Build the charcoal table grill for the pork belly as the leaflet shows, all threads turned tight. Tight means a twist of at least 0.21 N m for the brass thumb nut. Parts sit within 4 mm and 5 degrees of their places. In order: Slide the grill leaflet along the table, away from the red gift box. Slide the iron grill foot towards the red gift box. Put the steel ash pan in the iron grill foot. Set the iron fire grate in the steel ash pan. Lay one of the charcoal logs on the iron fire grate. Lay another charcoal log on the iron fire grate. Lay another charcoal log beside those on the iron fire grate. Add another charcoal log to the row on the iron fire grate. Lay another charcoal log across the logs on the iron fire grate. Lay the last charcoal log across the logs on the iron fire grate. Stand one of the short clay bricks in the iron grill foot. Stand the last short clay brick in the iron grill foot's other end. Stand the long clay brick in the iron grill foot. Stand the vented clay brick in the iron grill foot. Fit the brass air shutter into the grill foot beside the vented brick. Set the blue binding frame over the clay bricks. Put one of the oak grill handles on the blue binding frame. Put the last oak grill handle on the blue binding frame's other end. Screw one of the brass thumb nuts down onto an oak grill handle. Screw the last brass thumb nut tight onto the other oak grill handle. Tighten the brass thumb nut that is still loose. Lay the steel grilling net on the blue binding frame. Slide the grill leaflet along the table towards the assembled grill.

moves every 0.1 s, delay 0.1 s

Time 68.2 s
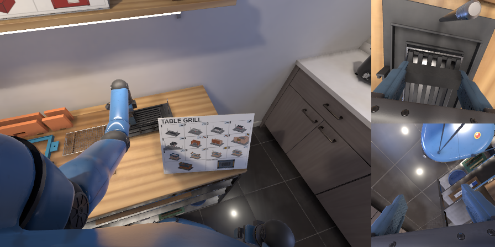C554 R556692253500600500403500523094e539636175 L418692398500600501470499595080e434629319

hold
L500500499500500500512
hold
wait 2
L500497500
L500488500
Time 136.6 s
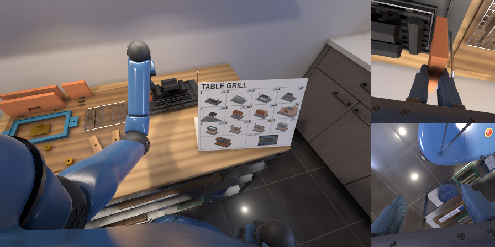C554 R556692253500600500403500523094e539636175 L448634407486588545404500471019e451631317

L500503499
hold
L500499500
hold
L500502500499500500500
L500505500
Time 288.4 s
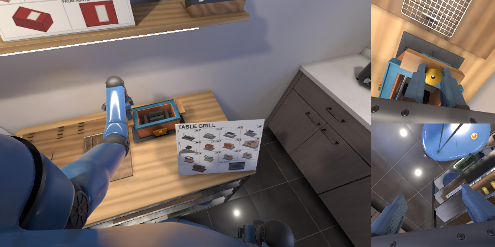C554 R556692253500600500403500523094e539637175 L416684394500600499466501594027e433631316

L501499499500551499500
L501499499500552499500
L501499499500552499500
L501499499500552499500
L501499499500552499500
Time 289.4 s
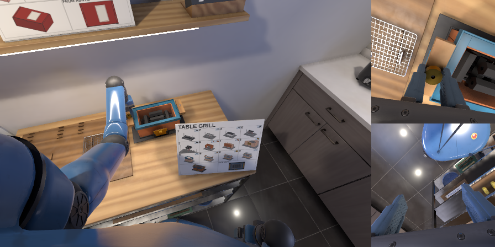C554 R556692253500600500403500523094e539637175 L416685394500600499589500546027e433631316

hold
hold
hold
hold
hold
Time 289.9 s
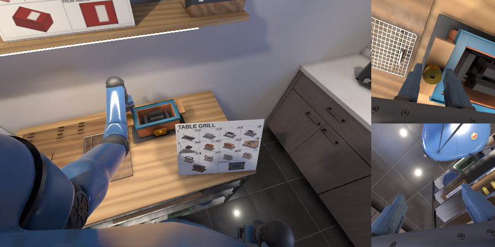C554 R556692253500600500403500523094e539637175 L416684394500600500589500546038e433631316

L499500499500496500500
L499500499500478500500
L500500500499459500500
L500500500499450500500
L500499500500448500500
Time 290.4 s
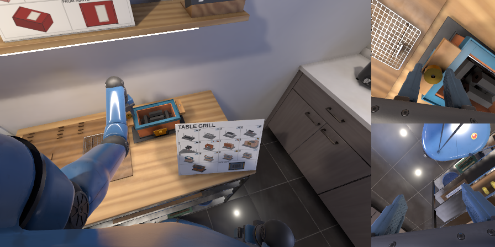C554 R556692253500600500403500523094e539637175 L416684394500600499563500578038e433631316

L500500500500448500500
L500500500500449501500
L500499500500449501500
L500499500500448500500
L500500500500448500500
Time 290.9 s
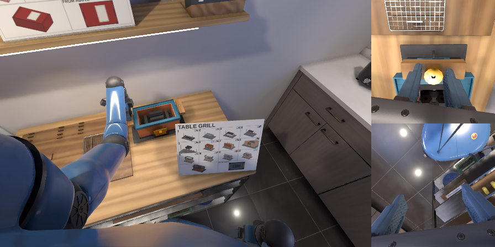C554 R556692253500600500403500523094e539637175 L416684394500600500470500595038e433632316

L500500500500449500500
L500500500500449500500
L500500500500448500500
L500500500500448500500
L500500500500448500500
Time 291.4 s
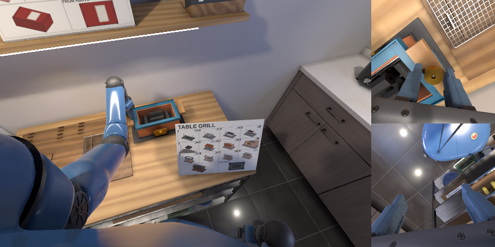C554 R556692253500600500403500523094e539637175 L416684394500600500407500537038e433632316

L500500500500449500500
L500500499500449500500
L501500499500448500500
L500500500500448500500
L500500500500449499500
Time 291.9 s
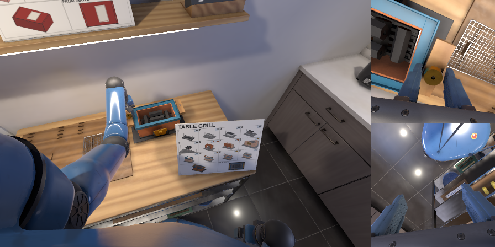C554 R556692253500600500403500523094e539637175 L416685394500600500424500435038e433632316

L500499500500449499500
L500499500500448500500
L500500500500448500500
L500500500500449500500
L500500500500449500500
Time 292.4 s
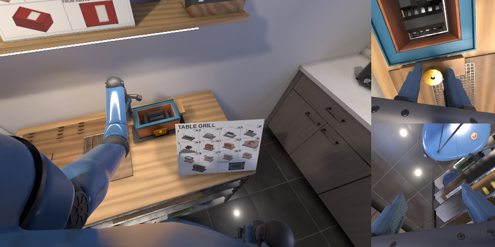C554 R556692253500600500403500523094e539637175 L416685394500600501511501401038e433632316

L500500500500448500500
L500500500500448500500
L500500500500448500500
L500499500500452500500
L500499500500471500500
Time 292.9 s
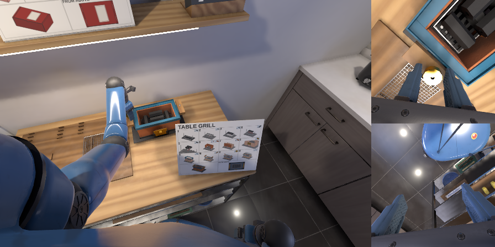C554 R556692253500600500403500523094e539637175 L416685394500600500589500454038e433632316

L500500500500490500500
hold
L500499500500500500486
L500499500
hold
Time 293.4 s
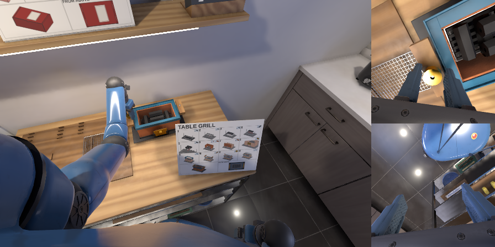C554 R556692253500600500403500523094e539637175 L416685394500600500595500470038e433632316

hold
hold
hold
hold
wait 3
L501500499500504500500
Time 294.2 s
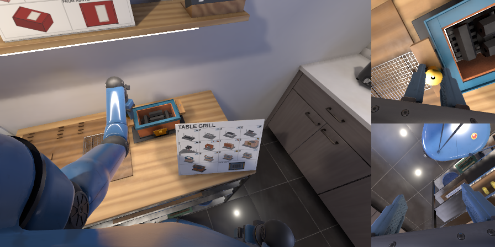C554 R556692253500600500403500523094e539637175 L416685394500600500595500470027e433632316

L501500499500522500496
L501500499500541500500
L501500499500550500500
L501500499500552500500
L501500499500552500500
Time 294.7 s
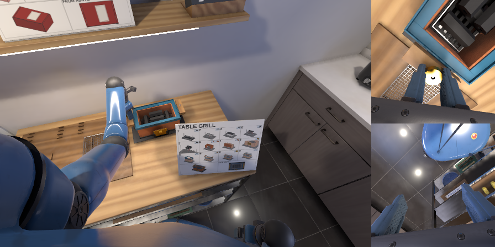C554 R556692253500600500403500523094e539637175 L416685394500600501560501420027e433632316

L501500499500552500500
L501500499500552500500
L501500500500552500500
L501500500500552500500
L501500500500552500500
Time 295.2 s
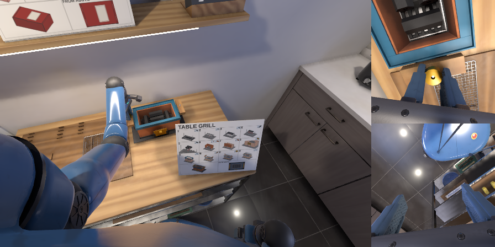C554 R556692253500600500403500523094e539637175 L416685394500600500467500406027e433632316

L501500500500552500500
L501499500500552500500
L501499500501552500500
L501499500501551500500
L501499500500552500500
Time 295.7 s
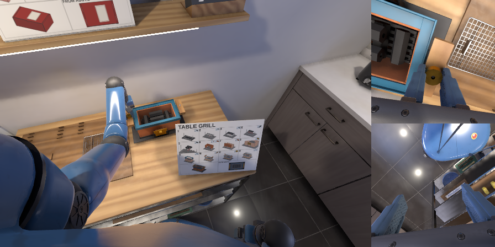C554 R556692253500600500403500523094e539637175 L416685394500600500406500466027e433632316

L501499500500552500500
L501499500500552500500
L501499500500552500500
L501499500501552500500
L501499500501551500500
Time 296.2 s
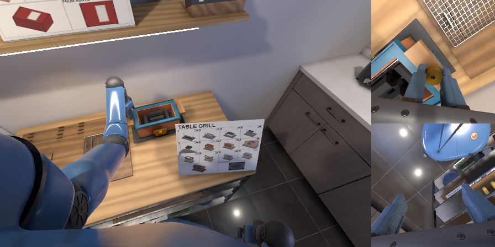C554 R556692253500600500403500523094e539637175 L416685394500600500426500567027e433632316

L501499500500552500500
L501499500500552500500
L501499500501552500500
L501499500501552500500
L501499500500551500500
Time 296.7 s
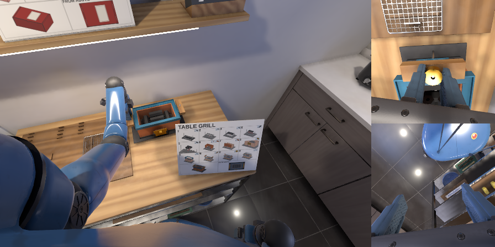C554 R556692253500600500403500523094e539637175 L416685394500600500514500599027e433632316

L501499500501551500500
L501499500501552500500
L501499499500548500500
L501499499500530500500
L501499499500511500500
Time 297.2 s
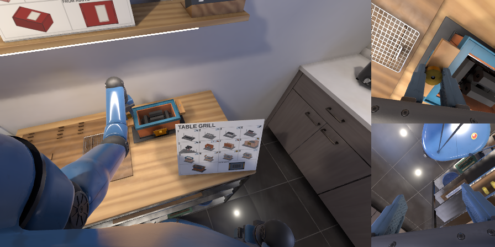C554 R556692253500600500403500523094e539637175 L416685394500600500587500549027e433632316

hold
hold
L501499499500499500515
hold
hold
hold
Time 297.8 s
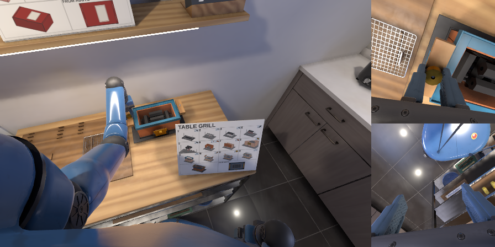C554 R556692253500600500403500523094e539637175 L416685394500600500589500546034e433632316

hold
hold
L500498501
L500490500
L499481499
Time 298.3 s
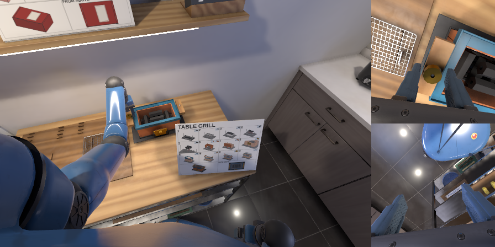C554 R556692253500600500403500523094e539637175 L416684394500600500589500546042e433632316

L496480497500495500500
L491483493500488500500
L480487485500478500500
L469491477500469500500
L463495472500462500500
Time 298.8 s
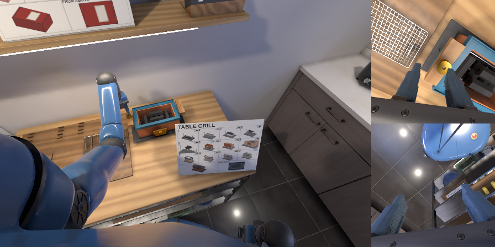C554 R556692253500600500403500523094e538637175 L408674388500600501570499571042e429634312

L459496470500459500500
L458497468499458500500
L458498468499458500500
L458499469500458500500
L458499470500458500500
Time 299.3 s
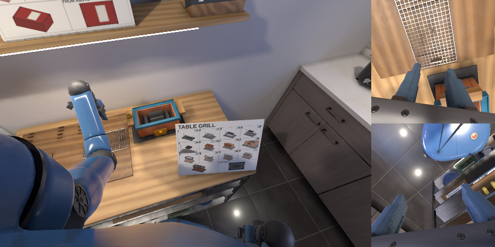C554 R556692253500600500403500523094e539637175 L385673371500600501498499600042e421638303

L458499470500458500500
L457499469500458500500
L457499469500458500500
L458499468499458500500
L459499468499458500500
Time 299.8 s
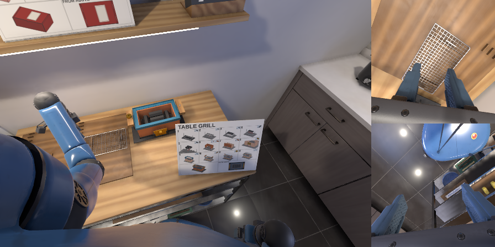C554 R556692253500600500403500523094e539637175 L361673353500600501426499567042e412639296

L460499468499458500500
L459499468499457500500
L458499468500457500500
L458499469500458500500
L459499469500459500500
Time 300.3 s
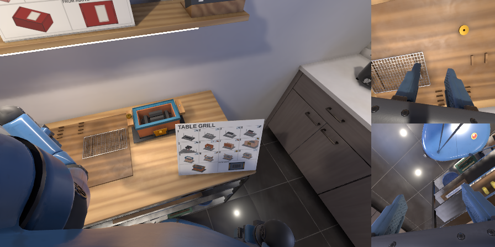C554 R556692253500600500403500523094e539637175 L338672336500600500400500492042e400635290

L462499471500461500500
L466499474499465501500
L473499480499473501500
L481499486500481500500
L491499493500490500500
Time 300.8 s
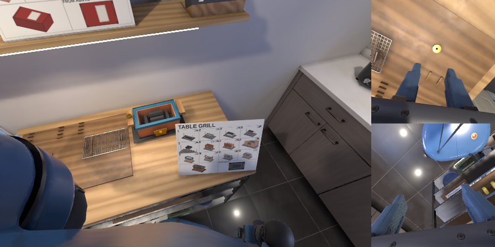C554 R556692253500600500403500523094e539637175 L322672323500600500421500439042e390630286

L498500498
hold
hold
hold
R500503500e500503500 L500503500e500504500
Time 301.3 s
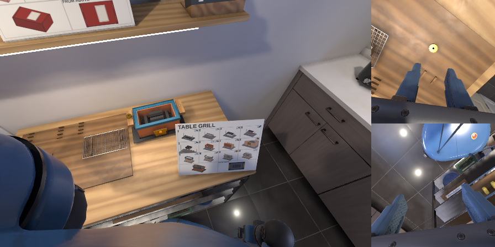C554 R556692253500600500403500523094e539637175 L321672323500600500423500437042e390630286

R500509500e500509500 L500509500e500510500
R500515500e500516500 L500515500e500516500
R500521500e500520500 L500520500e500520500
R500525500e500521500 L500525500e501522499
R500525500e500520500 L500525500e501522499
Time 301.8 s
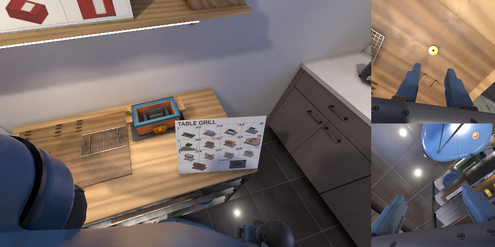C554 R556693253500600500403500523094e539637175 L321673323500600500423500437042e390630285

R500521500e500520500 L500521500e500521500
R500519500e500520500 L500519500e500521500
R500520500e500520500 L500519500e500521500
R500520500e500520500 L500520500e500520500
R500520500e500520500 L500520500e500520500
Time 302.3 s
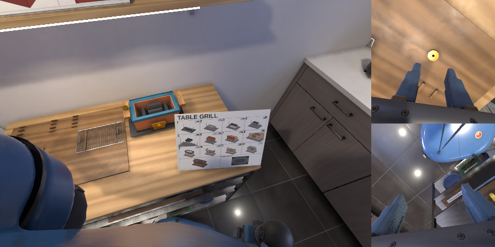C554 R556694253500600500403500523094e539637175 L321674323500600500423500437042e390630286

R500520500e500520500 L500520500e500521500
R500521500e500520500 L500520500e500521500
R500520500e499520500 L500520500e500521500
R500519500e499520500 L500519500e500521500
R500518500e500520500 L500518500e500521500
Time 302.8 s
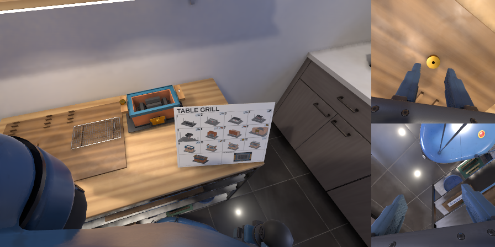C554 R556694253500600500403500523094e539637175 L321674323500600500423500437042e390630285

R500515500e500520500 L500515500e500520500
R500510500e500516500 L500510500e499515500
hold
hold
hold
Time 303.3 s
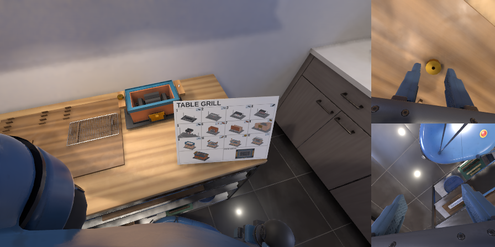C554 R556692253500600500403500523094e539637175 L321672323500600500423500437042e390630286

hold
hold
L499504501
L498507502
hold
L500501500
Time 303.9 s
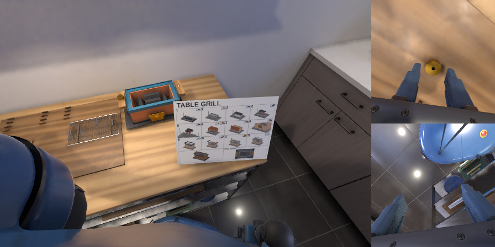C554 R556692253500600500403500523094e539637175 L320674323500600500423500437042e390629286

hold
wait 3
L500501500
hold
hold
hold
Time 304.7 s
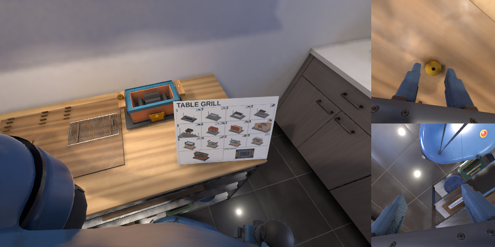C554 R556692253500600500403500523094e539637175 L321674323500600500423500437042e390629286

L500501499
L500503499500499501500
L500505499
L500506500
L500506500
L500506500
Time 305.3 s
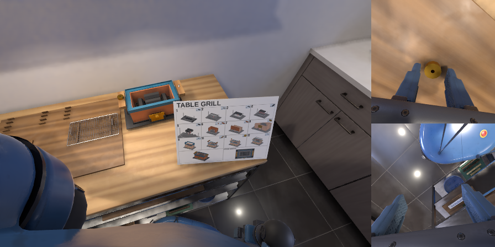C554 R556692253500600500403500523094e539637175 L320677323499600500423499436042e390630285

L500505500
L500505500
L501506499
L501506499
L500505500
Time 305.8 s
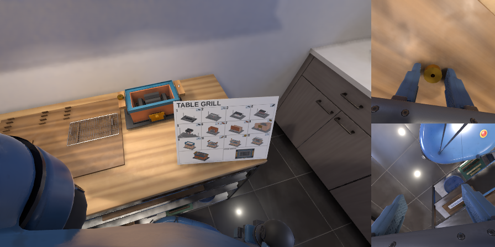C554 R556692253500600500403500523094e539637175 L321680323499600500423499436042e391631285

hold
hold
L500499500500500500476
hold
hold
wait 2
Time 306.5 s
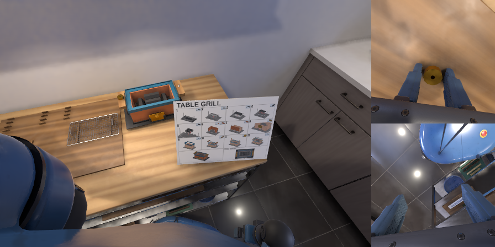C554 R556692253500600500403500523094e539637175 L321681323499600500423499436029e391631285

hold
hold
L500492500
L500481500
L503470501500498500500
R501500499 L506464501500494500500
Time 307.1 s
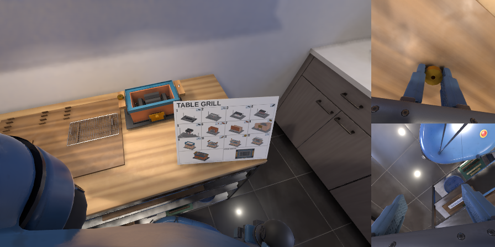C554 R556692253500600500403500523094e539637175 L321675323499600500423499436029e391630286

L508466505501492501500
R500500500 L509473509503492503500
L514476518505490507500
L520474527508486510500
L530475534511484510500
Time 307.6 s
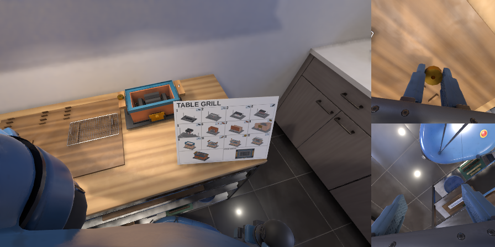C554 R556692253500600500403500523094e539637175 L327659329491599505436498423029e396633288

L540479536512483508500
L547483536513483505500
L550486535513484502500
L552488534513485499500
L553489533512486497500
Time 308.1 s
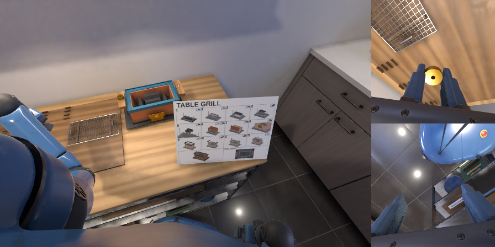C554 R556692253500600500403500523094e539637175 L350649348475594523463512408029e412642291

L553490532512487496500
L554490532512487494500
L555490531511488492500
L555491531509489491500
L556492531508489490500
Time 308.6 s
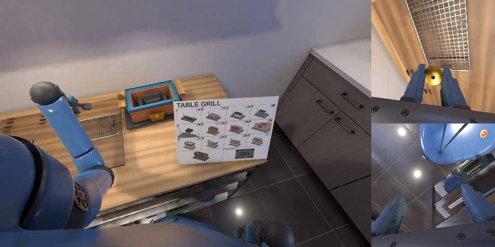C554 R556692253500600500403500523094e539637175 L380643366477590537488535407029e425644295

L556492531508489490500
L556494530506489489500
L556494530504489488500
L556495530503489487500
L556496529502489487500
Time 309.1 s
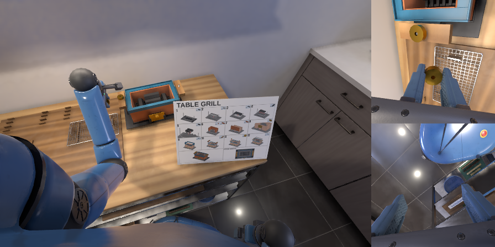C554 R556692253500600500403500523094e539637175 L411639383487589543516544412029e435642303

L556496529500488487500
L556497529497487487500
L556498529495486488500
L556499528494485489500
L556499526492484490500
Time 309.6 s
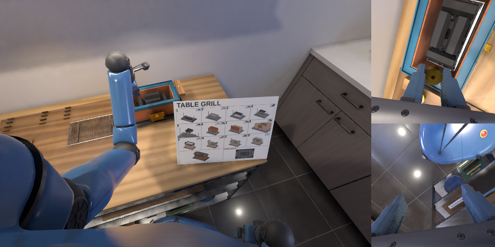C554 R556692253500600500403500523094e539637175 L443638399498593537547533418029e446632317

L556499524489482491500
L555499521487481493500
L553499518485481495500
L544499512485483498500
L532499505487487500500
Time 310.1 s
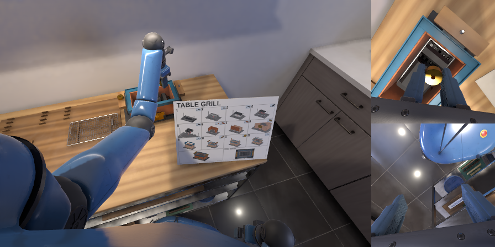C554 R556692253500600500403500523094e539636175 L473638411502599513576507435029e461611332

L522500503490490501500
L516500505494493500500
L514501509498494500500
L515503513500494500500
L513506511500495500500
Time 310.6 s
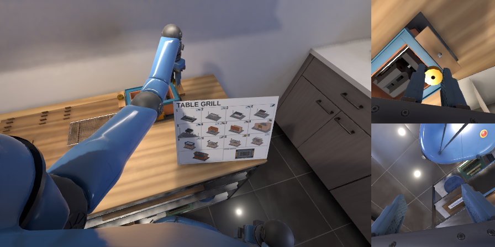C554 R556692253500600500403500523094e539636175 L484639414500600500585500448029e467595339

L507509506500497500500
L502508502
hold
hold
hold
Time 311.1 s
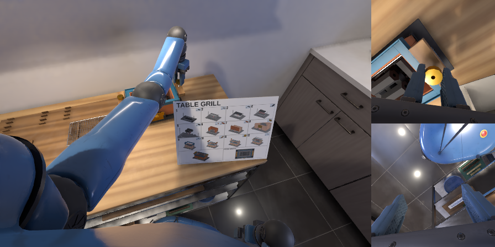C554 R556692253500600500403500523094e539637175 L487642417500600500587500451029e468592340

L500502500
L501505499500499500500
hold
hold
hold
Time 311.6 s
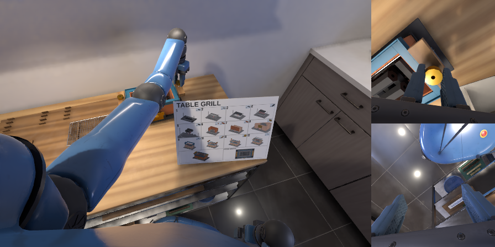C554 R556692253500600500403500523094e539636175 L487644416500600500588500452029e468593339

hold
hold
L499499500
hold
hold
L500499500
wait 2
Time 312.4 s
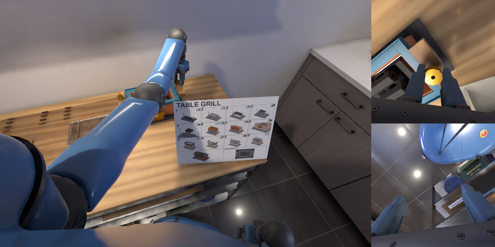C554 R556692253500600500403500523094e539637175 L487644417500600500588500452029e468593339

L501502499
L501504499500501499500
L500505500
L500505500
L500505499
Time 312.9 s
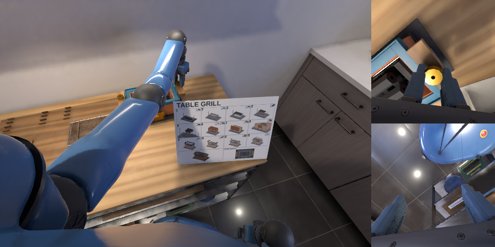C554 R556692253500600500403500523094e539637175 L487646416500600500587500451029e467594339

hold
hold
L500500500500502500500
L500501500500516500500
L500501500501532500500
